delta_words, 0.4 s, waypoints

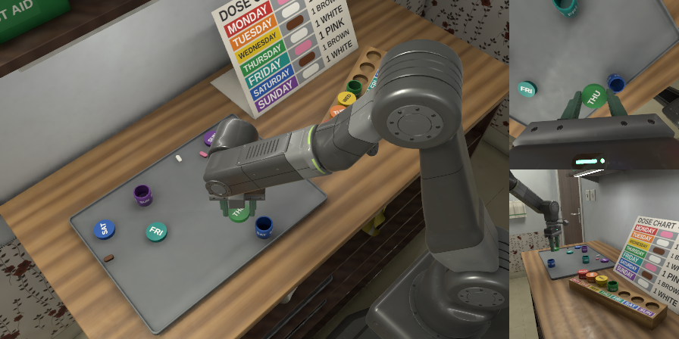R -48 919 553, -1 100 0, 100 1 0, 46. Base. Camera 1856, -1 81 58, 100 2 0

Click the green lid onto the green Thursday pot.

R right 88 up 12 away 119 cw 8 close 10 B500500500
